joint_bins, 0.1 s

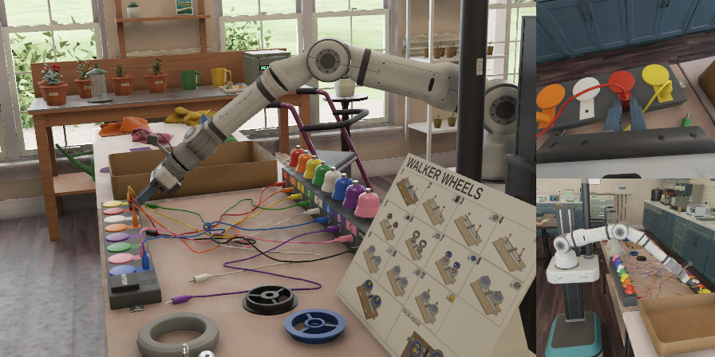R joints -69 68 59 70 13 -80, 328 826 843, 7 76 -65, 100 -9 0, 12. Torso joints 492. Base. Camera -1252 827 1302, 95 -20 -26, -22 -97 -4

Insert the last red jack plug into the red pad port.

128 128 128 128 128 128 59 128 128 128 128
